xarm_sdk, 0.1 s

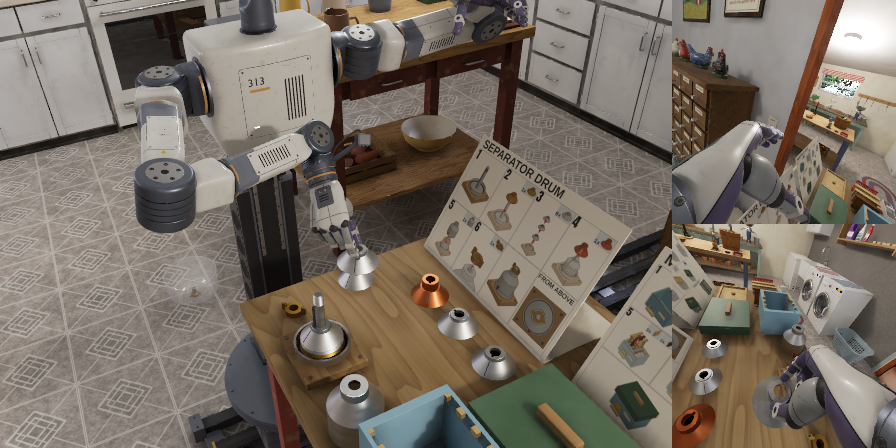R 435 18 186, 21 32 -92, 86 -50 2, 19, tips 14 24 124, 14 69 126, 7 45 63, -10 43 57, -22 42 51. L 390 330 556, 78 -35 -53, -53 -81 -24, 96, tips 15 12 123, 21 -106 124, 4 -106 125, -13 -107 122, -28 -104 102. Camera 1282 -403 913, -74 33 -58, 44 90 -5
right.set_servo_cartesian([435.3, 18.5, 185.8, 179.0, -22.5, 60.1])
right.set_gripper_position(165)
right.move_thumb(14.3, 23.5, 124.3)
right.move_index(14.5, 68.9, 125.6)
right.move_middle(6.7, 45.3, 62.9)
right.move_ring(-9.8, 42.6, 56.7)
right.move_little(-21.7, 41.9, 51.3)
left.set_servo_cartesian([389.8, 330.4, 555.9, -155.4, -54.6, -53.4])
left.set_gripper_position(850)
left.move_thumb(15.0, 12.0, 123.1)
left.move_index(21.1, -105.7, 124.2)
left.move_middle(4.0, -106.2, 125.3)
left.move_ring(-12.6, -106.9, 121.5)
left.move_little(-28.1, -104.4, 102.2)

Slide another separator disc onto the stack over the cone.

right.set_servo_cartesian([447.8, -5.1, 198.7, 179.4, -22.2, 49.5])
right.set_gripper_position(31)
right.move_thumb(15.2, 33.1, 122.3)
right.move_index(15.9, 59.0, 122.7)
right.move_middle(6.7, 45.3, 63.6)
right.move_ring(-9.9, 42.7, 56.5)
right.move_little(-21.4, 42.0, 51.2)
left.set_servo_cartesian([389.6, 330.0, 555.9, -155.4, -54.6, -53.4])
